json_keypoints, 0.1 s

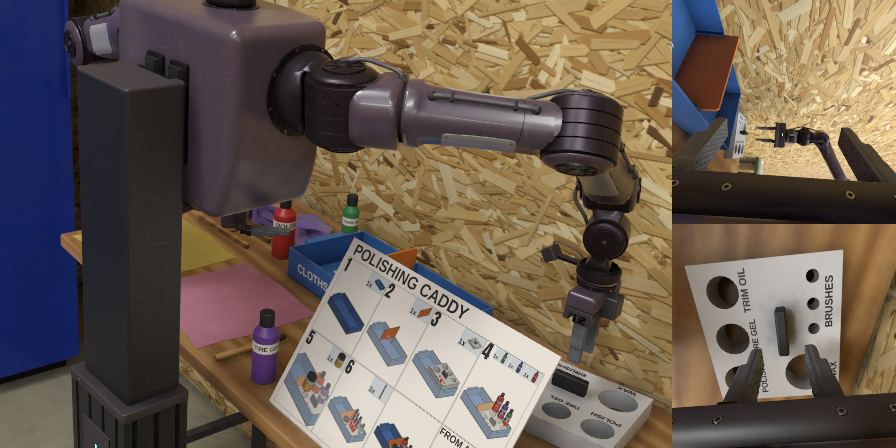R 490 -406 116, 0 0 -100, 99 17 0, 41. L 331 176 204, 70 -71 0, 0 0 100, 110. Base. Camera -707 -1033 846, 64 66 -39, 74 -67 8
{"right": {"points": [491.0, -405.6, 236.0, 460.7, -410.8, 116.1, 520.3, -400.5, 115.9]}, "left": {"points": [246.6, 261.6, 204.1, 330.8, 176.3, 269.4, 331.3, 176.4, 139.4]}, "base": [0.0, 0.0, 0.000]}

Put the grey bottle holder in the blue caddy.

{"right": {"points": [491.3, -406.6, 221.2, 461.0, -411.8, 101.4, 520.7, -401.4, 101.1]}, "left": {"points": [246.4, 261.6, 204.0, 330.6, 176.4, 269.4, 331.1, 176.2, 139.4]}}
